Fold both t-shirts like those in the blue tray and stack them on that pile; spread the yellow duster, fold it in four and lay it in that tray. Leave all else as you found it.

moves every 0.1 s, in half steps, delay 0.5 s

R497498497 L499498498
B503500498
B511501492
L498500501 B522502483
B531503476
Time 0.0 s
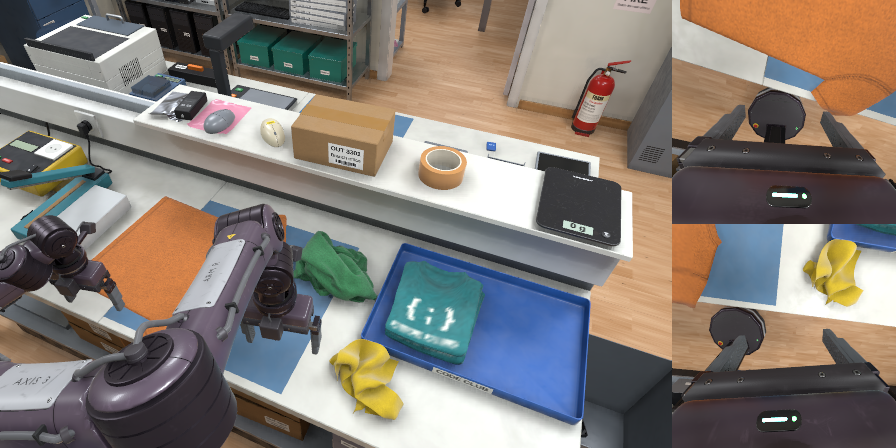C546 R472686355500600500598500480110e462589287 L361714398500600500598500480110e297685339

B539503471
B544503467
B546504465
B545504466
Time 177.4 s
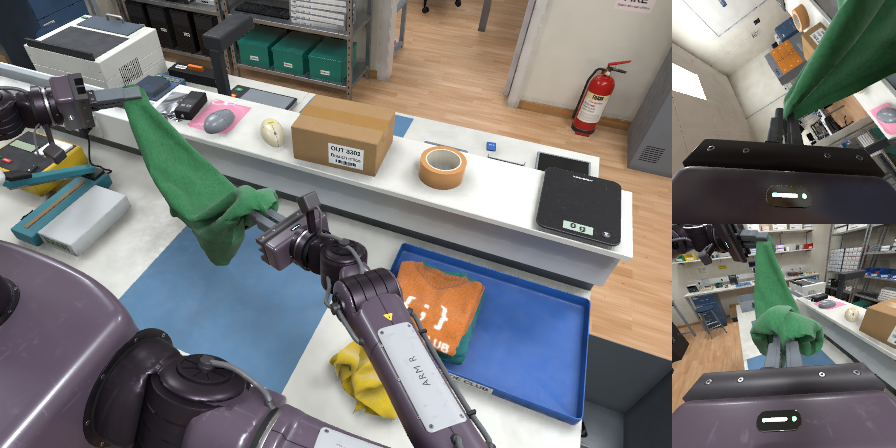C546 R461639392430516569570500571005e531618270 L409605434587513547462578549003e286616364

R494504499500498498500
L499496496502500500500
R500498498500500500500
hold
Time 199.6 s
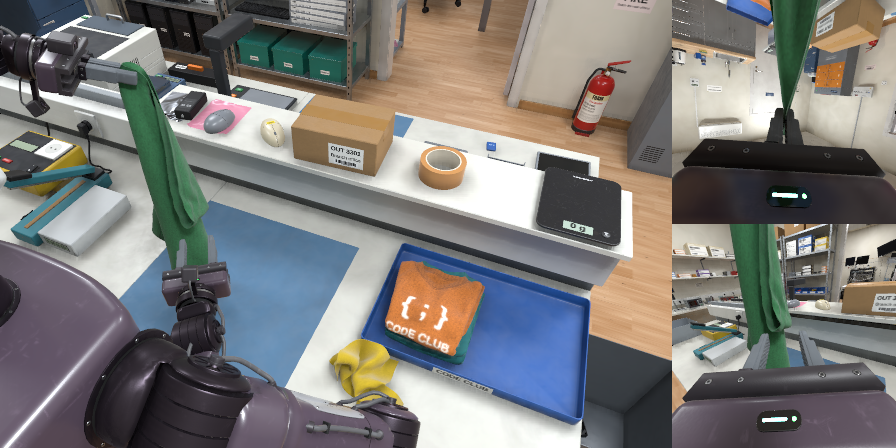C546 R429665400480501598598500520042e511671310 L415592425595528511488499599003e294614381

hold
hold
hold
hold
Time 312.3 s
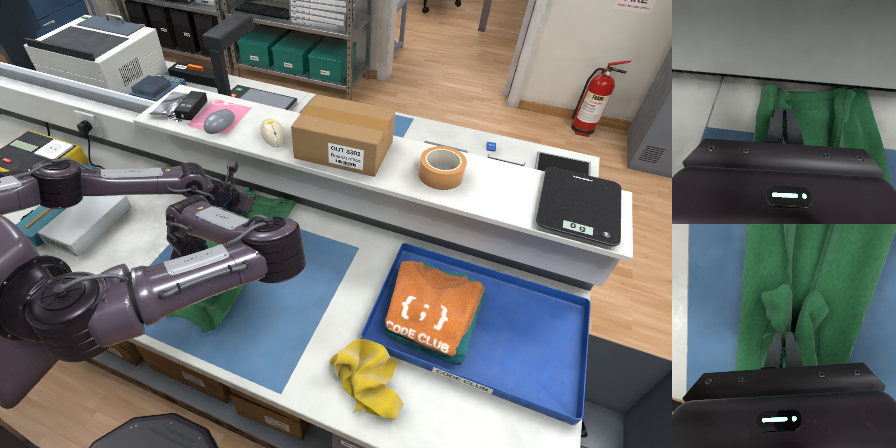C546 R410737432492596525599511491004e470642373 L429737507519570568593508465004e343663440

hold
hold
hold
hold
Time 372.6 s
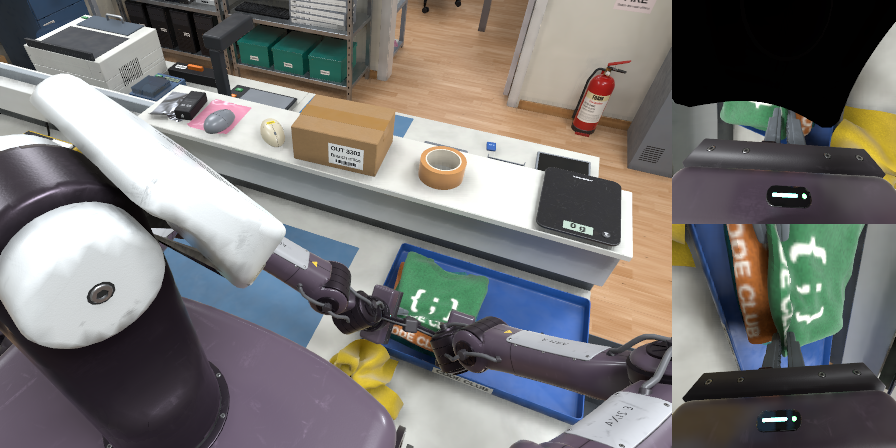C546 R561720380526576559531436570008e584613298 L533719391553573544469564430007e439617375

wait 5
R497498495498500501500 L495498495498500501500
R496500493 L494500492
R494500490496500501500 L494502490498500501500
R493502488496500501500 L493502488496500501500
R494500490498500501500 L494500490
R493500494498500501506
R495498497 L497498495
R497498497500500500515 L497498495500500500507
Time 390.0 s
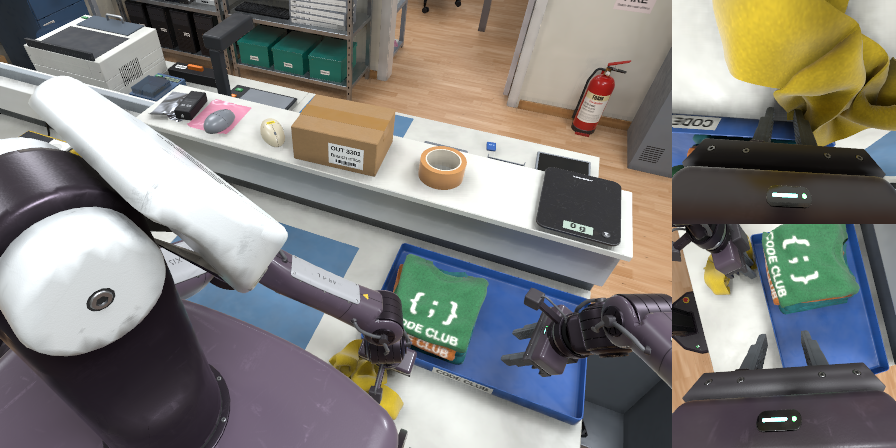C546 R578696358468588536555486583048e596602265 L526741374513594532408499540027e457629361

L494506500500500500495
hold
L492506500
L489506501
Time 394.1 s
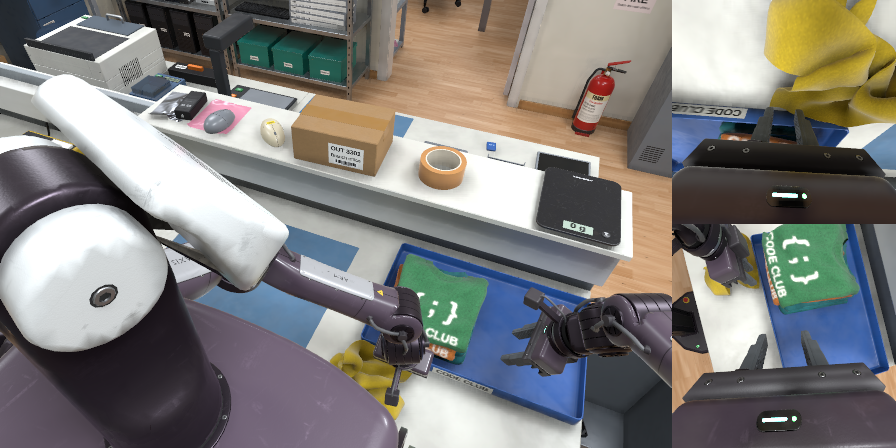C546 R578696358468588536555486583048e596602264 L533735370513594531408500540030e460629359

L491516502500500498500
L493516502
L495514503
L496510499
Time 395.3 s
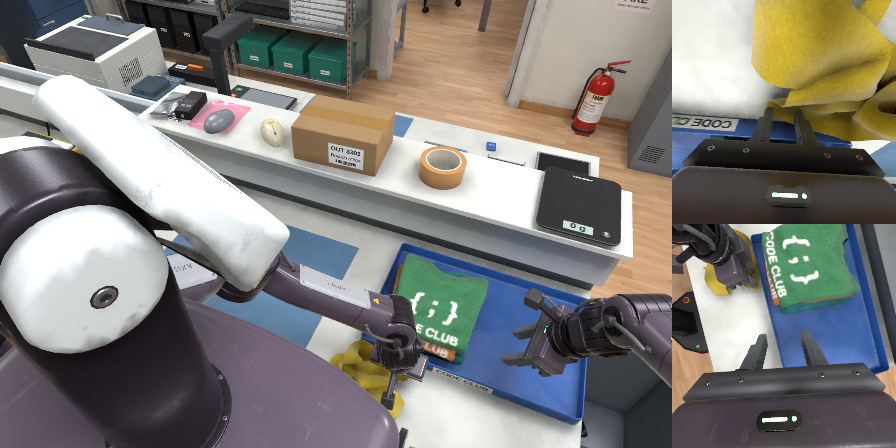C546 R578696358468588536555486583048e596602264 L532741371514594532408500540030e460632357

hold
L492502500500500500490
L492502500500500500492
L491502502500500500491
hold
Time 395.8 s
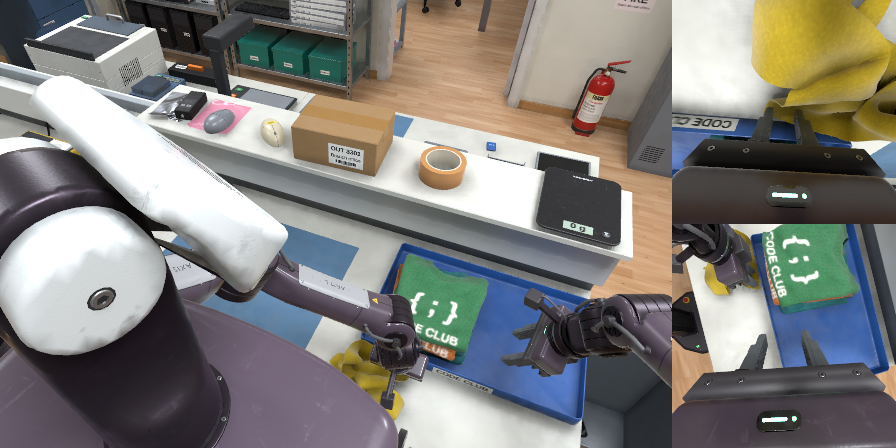C546 R578696358468588536555486583048e596602265 L532741371514594531408501540030e460632358

L491502502501500502495
L491502502501500502495
L492502500500500500500
hold
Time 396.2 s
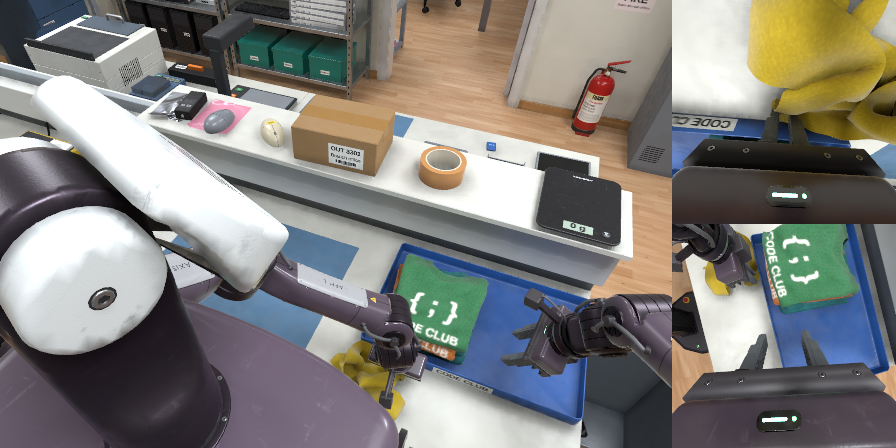C546 R578696358468588536555486583048e596602265 L531741371515594531408501540010e459632358

L491502502
hold
hold
hold
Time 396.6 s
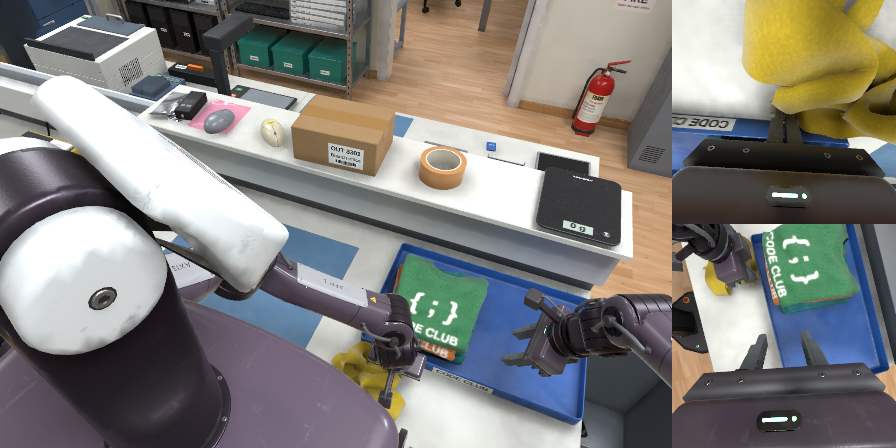C546 R578696358468588536555486583048e596602265 L531741372514594531408500540002e459632358

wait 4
R497498497500500502500 L492484498
R497498497499500504500 L489464495502500500500
R495498495499500504500 L489444493502500499500
R495498495499500504500 L487434493502500499500
R494498492500500506500 L486428492504500499500
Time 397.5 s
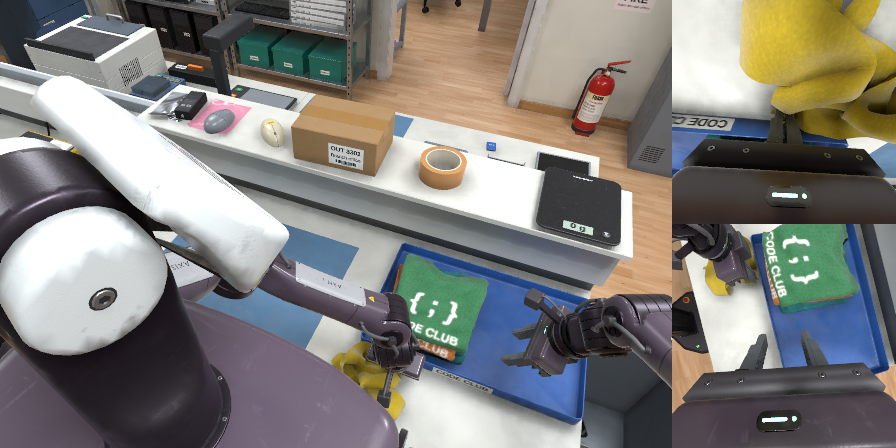C546 R578696358468588536555486583048e596602265 L530741372514594531408501540002e458632359

R492496492500500506500 L483426494505500497500
R491498494500502508500 L480424497507500498500e483462525
R485498494499502510500 L474422497509498498500e484462523
R481498493499504512500 L468420498509498496500e478462523
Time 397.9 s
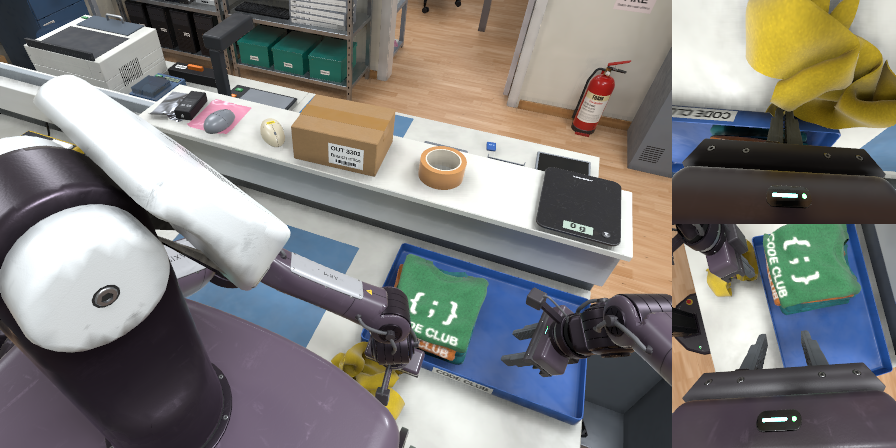C546 R578696358466587535555488583048e596602264 L529734371515594532408500540002e456629363

R477496492501506513500 L465416499510500494500
R473496491503506513500 L460414502511500497500
R471498491502506515500 L460414502511500497500e487432519
R473498493503506513500 L462416505512500495500e497404514
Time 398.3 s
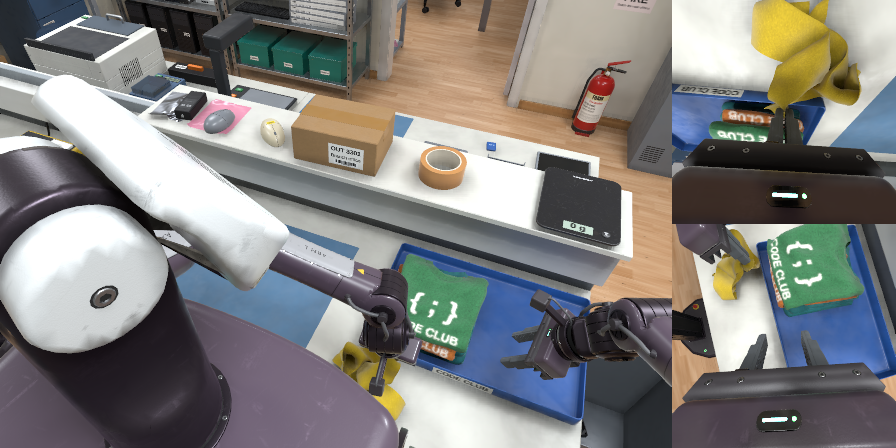C546 R578696357463586536556490582048e596602263 L526720370516592535409501540002e451621369

R472498495503506513500 L463418507511500497500e505386505
R470498496505504512500 L463420509511498497500e503384495
R468498496506504510500 L461420508509498496500e495384486
R462498496506506510500 L458418510509500496500e485386480
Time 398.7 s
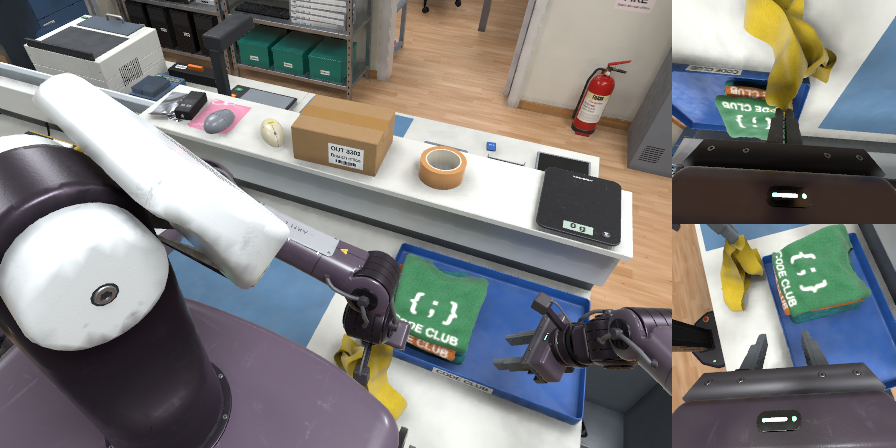C546 R573696355455581537560496580048e596603261 L519700370519588543408501540002e444612375

R457496497508506510500 L458414512511500497500e475392475
R453496496510506511500 L457414514511500497500e465408475
R453496498510508511500 L460416512509500496500e458416471
R454498501510508509500 L462420513509498496500e455424468
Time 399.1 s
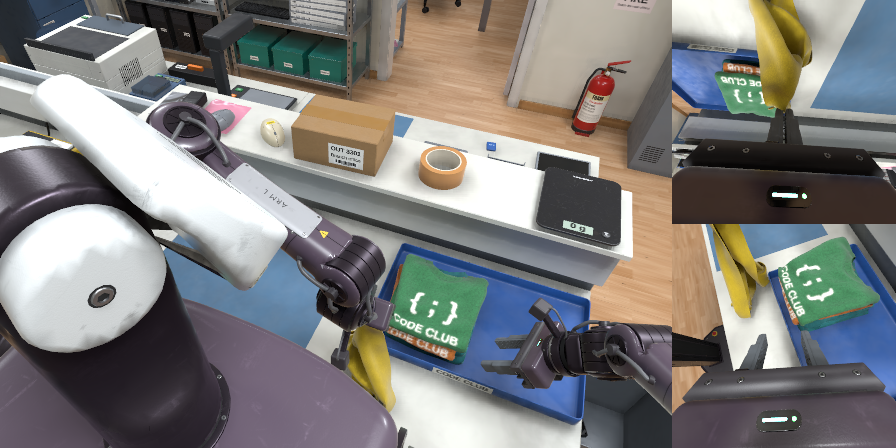C546 R568695354449576541563500578048e596605258 L512684371523584549409501541002e443589376

R457498499510506509500 L462426513509498496500e449444474
R459498498508504508500 L466434512509500496500e444462484
R463498501509504506500 L470440511509500498500
R468498502507504504500 L475452508507500498500
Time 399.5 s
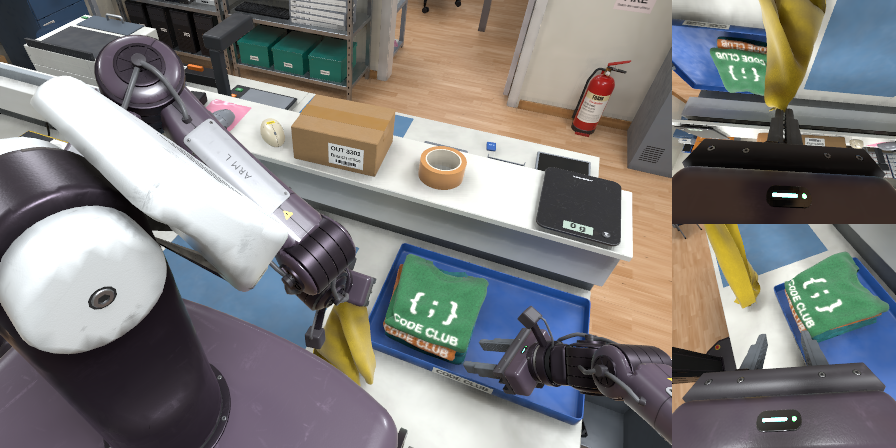C546 R559695354445569547566501575048e596606255 L502663374526578557409501541002e438565371

R473498499505504503500 L482464506
L487482503502500499500
L494494500
R498498500
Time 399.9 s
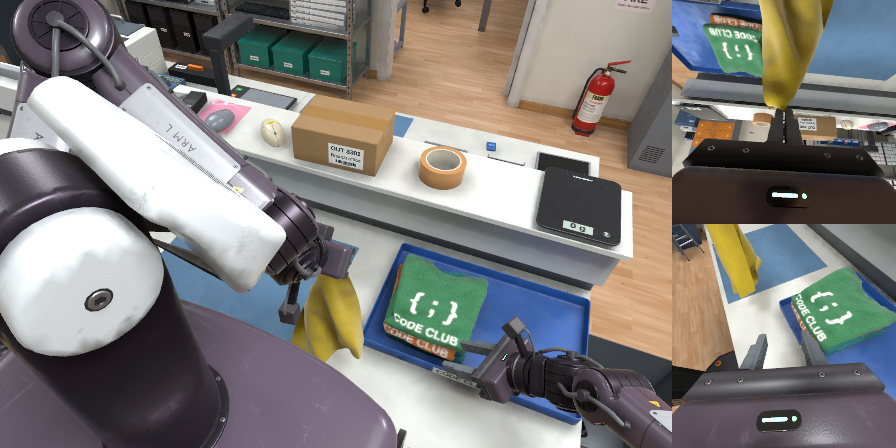C546 R550695354443561554570501572048e595608253 L495647377528573562408501540002e426552365

hold
hold
hold
hold
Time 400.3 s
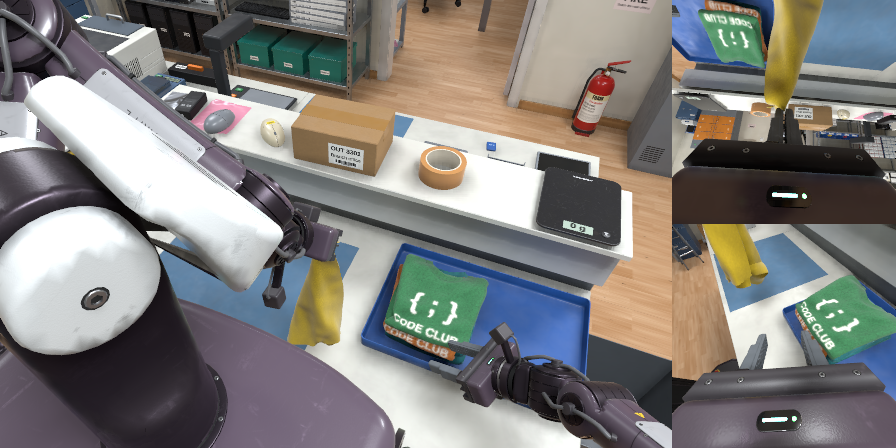C546 R545695354443558558572500570048e595609252 L491639379529571564408501540002e418549363

hold
hold
hold
hold
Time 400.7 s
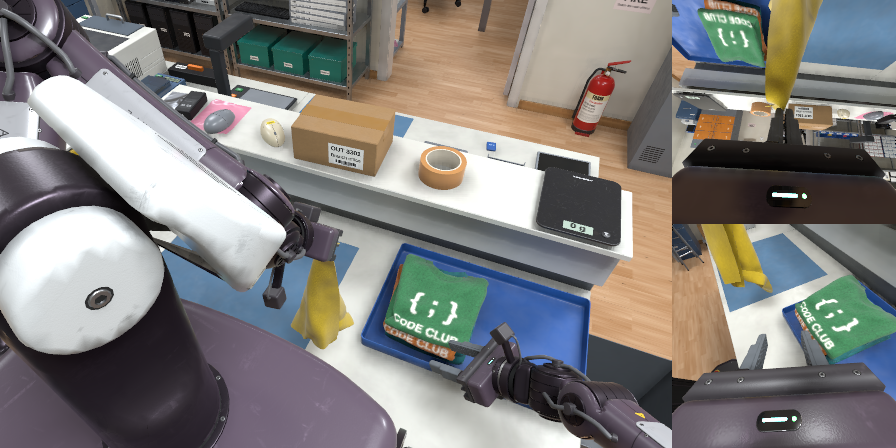C546 R545695354443558558572500570048e595609252 L491639379529571565408501540002e418549363

hold
hold
hold
hold
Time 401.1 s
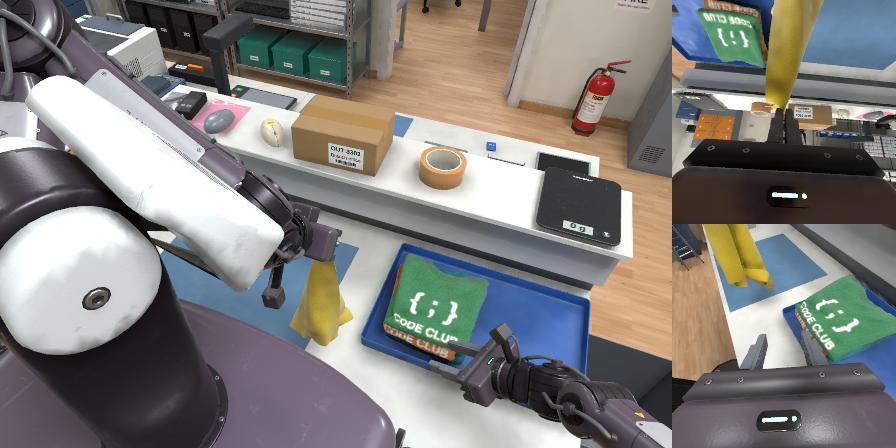C546 R545695354443558558571500570048e595609252 L491639379529571565408501540002e418549363

hold
hold
hold
hold
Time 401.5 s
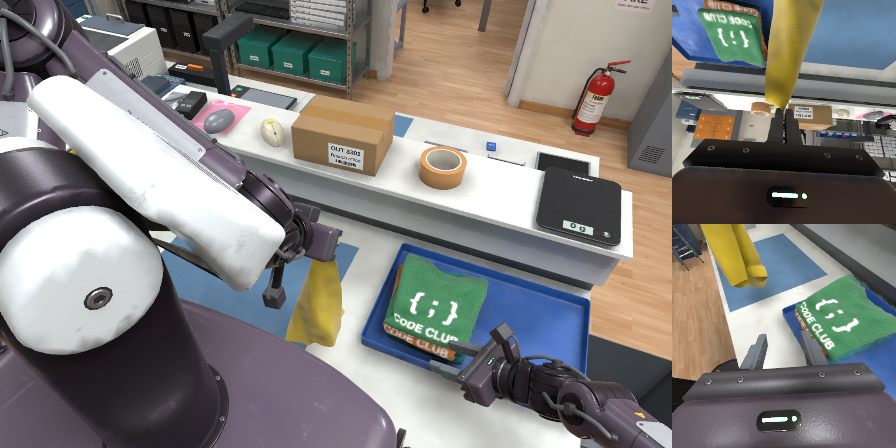C546 R545695354443558558571500570048e595609252 L491639379529571565408501540002e418549363

hold
hold
hold
hold
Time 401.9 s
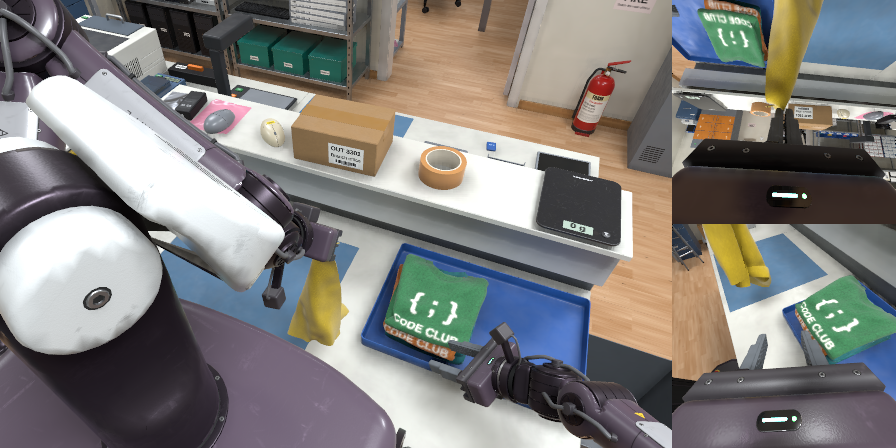C546 R545695354443558558571500570048e595609252 L491639379529571565408501540002e418549363

hold
hold
hold
hold
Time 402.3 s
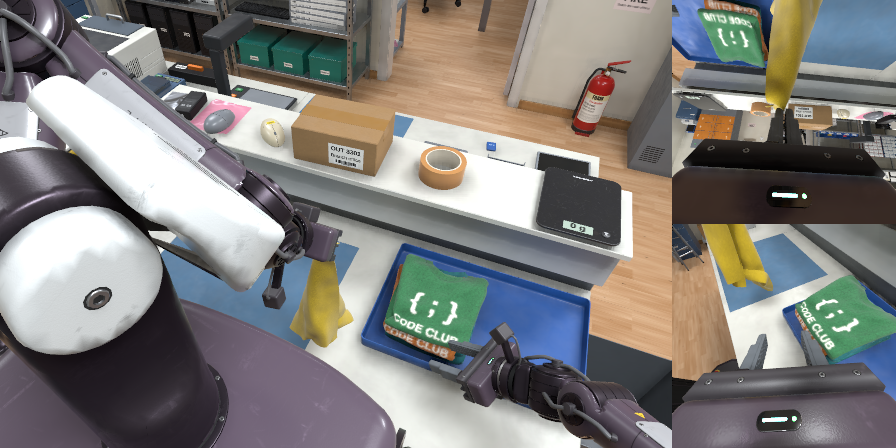C546 R545695354443558558571500570048e595609252 L491639379529571565408501540002e418549363

hold
hold
hold
hold
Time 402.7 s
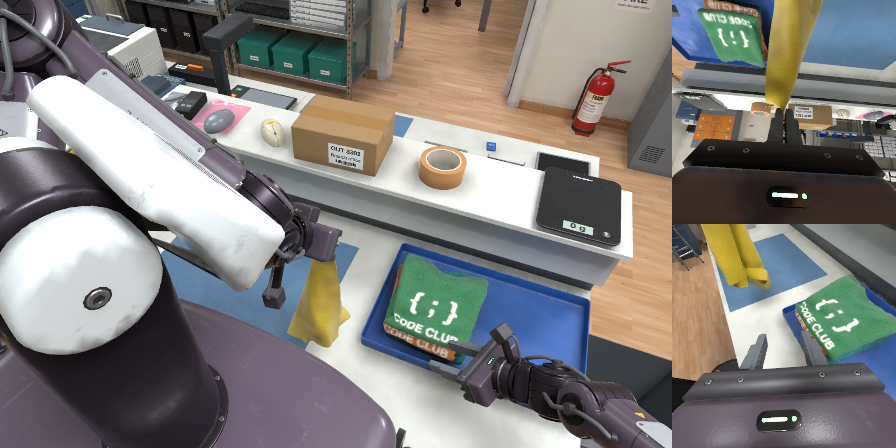C546 R545695354443558558571500570048e595609252 L491639379529571565408501540002e418549363

hold
hold
hold
hold
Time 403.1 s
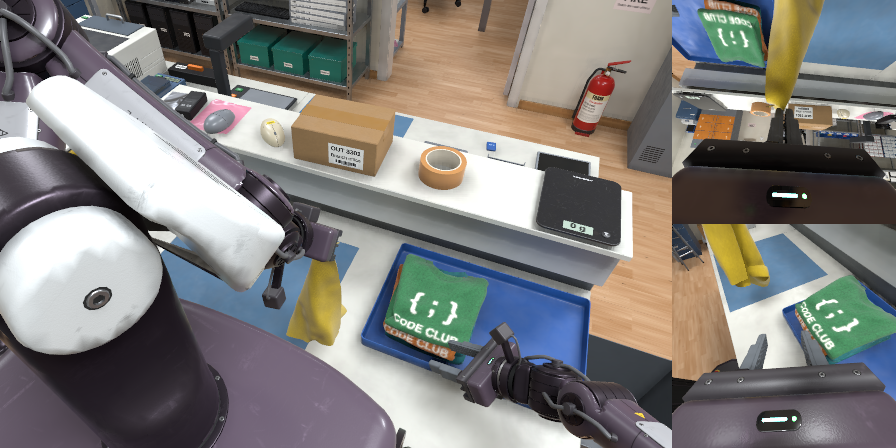C546 R545695354443558558571500570048e595609252 L491639379529571565408501540002e418549363

hold
hold
hold
hold
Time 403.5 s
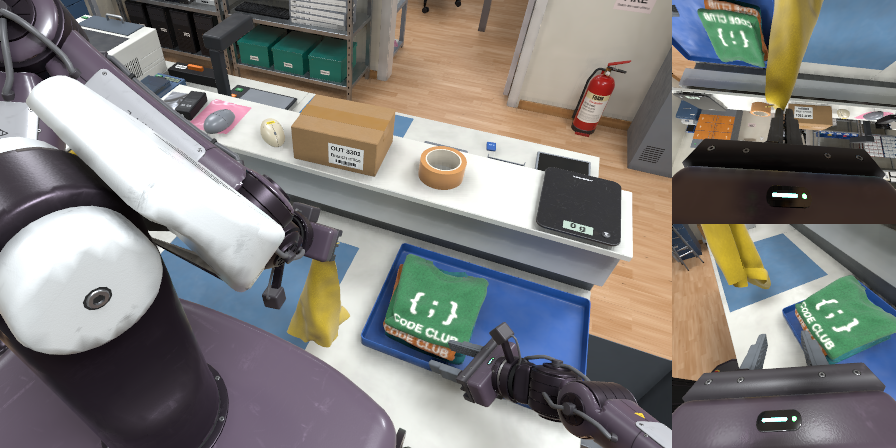C546 R545695354443558558571500570048e595609252 L491639379529571565408501540002e418549363

hold
hold
hold
hold
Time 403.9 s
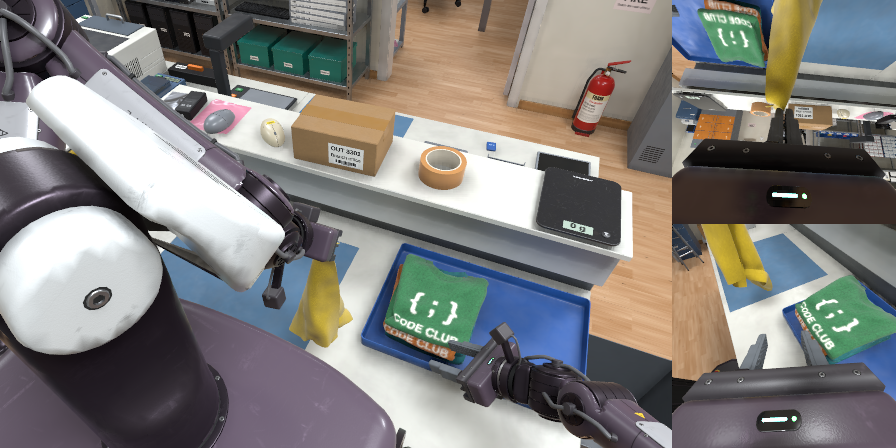C546 R545695354443558558571500570048e595609252 L491639379529571565408501540002e418549363

hold
hold
hold
hold
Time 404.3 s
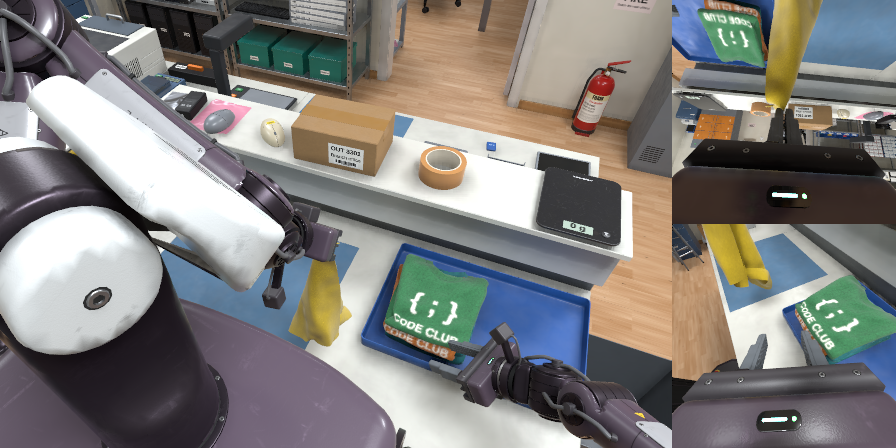C546 R545695354443558558571500570048e595609252 L491639379529571565408501540002e418549363

hold
hold
R494500499502500500500 L496496499500506500500
R490500498503498503500 L496494499502512500500
